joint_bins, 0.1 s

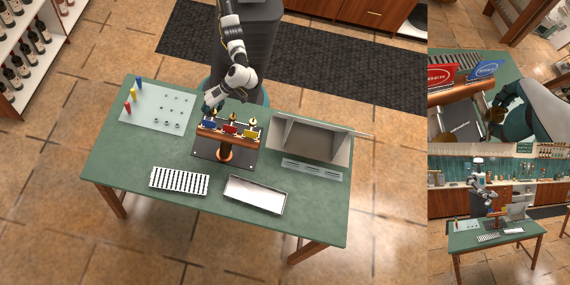R joints 50 -8 57 -42 -96 70, 619 -251 229, 1 0 -100, 30 -95 0, 24, tips 15 26 124, 24 66 125, 6 65 125, -10 41 56, -22 41 51. Torso joints 437. Base. Camera 1432 -407 1552, -45 10 -89, 10 99 6

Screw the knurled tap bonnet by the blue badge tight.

132 128 121 128 125 134 25 128 128 128 128 128 128 128 128 128 128 128 128 128 128 128 128 128 128 128
